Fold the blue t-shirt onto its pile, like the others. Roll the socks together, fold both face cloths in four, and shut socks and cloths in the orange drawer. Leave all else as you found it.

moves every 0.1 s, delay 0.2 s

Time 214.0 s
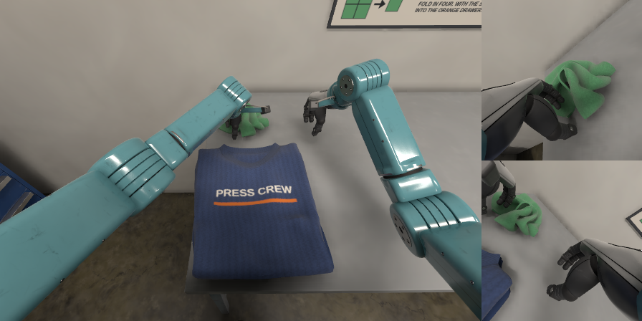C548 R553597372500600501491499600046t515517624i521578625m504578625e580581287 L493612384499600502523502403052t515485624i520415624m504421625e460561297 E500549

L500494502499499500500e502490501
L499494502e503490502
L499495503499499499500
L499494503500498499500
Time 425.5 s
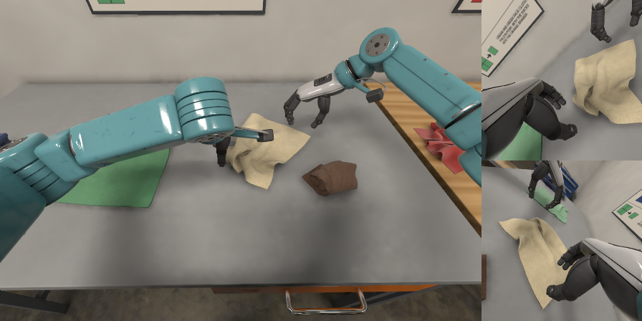C548 R543588365496600502403495524047t515516624i521577626m504577626e591550295 L493587333499600504516504401046t515484624i521423625m504423625e429555300 E500549

R496509505500493499500 L536511500499495499500e536482504
R497509504500494499500 L526511500499495499500e528492501
R498510502500494499500 L517512499499496499500
R499512501500496499500 L508514500
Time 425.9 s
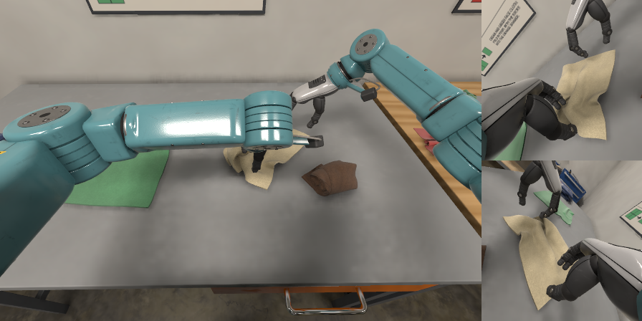C548 R541592367496600501401496514047t515516624i521577626m504577626e582549299 L510592333499600503523503403046t515484624i521423625m504423625e444548302 E500549

R500513501 L503515500
R500512500 L500512500
R500509500 L500508500
R500505500 L500505500
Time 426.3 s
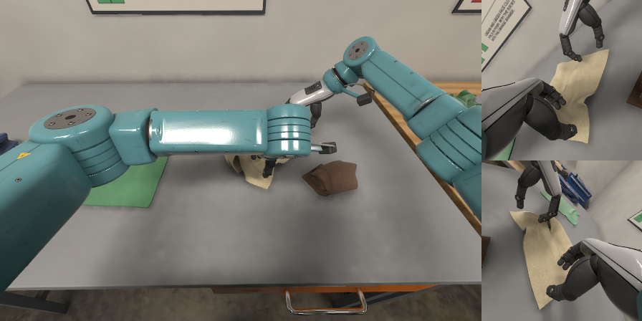C548 R541597367497600501400497509047t515516624i521577626m504577626e579550299 L513597332499600502525502403046t515484624i521423625m504423625e447551301 E500549

R500502500
hold
hold
R500502500 L500502500
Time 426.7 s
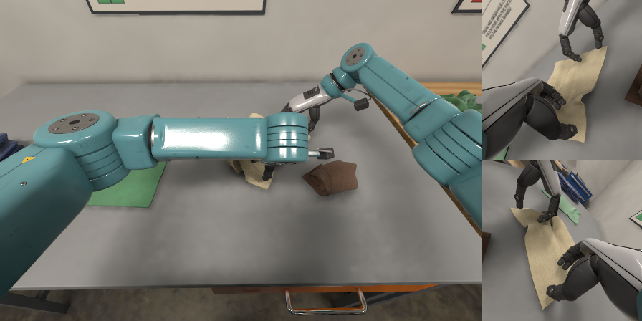C548 R541599367497600501400497509047t515516624i521577626m504577626e579551299 L513599332500600502525502403046t515484624i521423625m504423625e447552301 E500549

R501504501 L500504500
R501506501 L500506499
R500507501 L500507499
R500508501 L500508499
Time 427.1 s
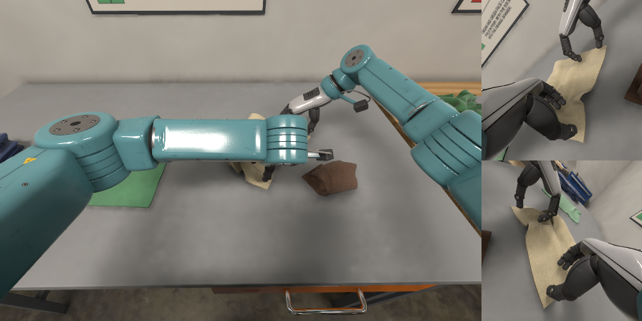C548 R541600368497600501400497509047t515516624i521577626m504577626e579551299 L513600332500600502525502403046t515484624i521423625m504423625e447552301 E500549

R501508501 L500508500
R501507501 L500507500
R500505501 L500505499
hold
